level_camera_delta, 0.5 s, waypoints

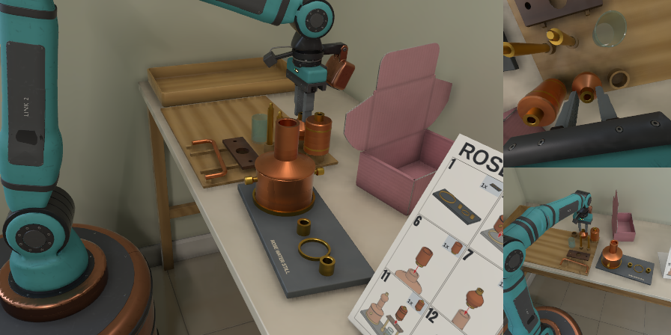R 128 441 1038, 0 100 0, -36 0 93, 30. Camera 531, 1 49 87, 100 -2 0

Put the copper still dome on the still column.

R500477499500500500470
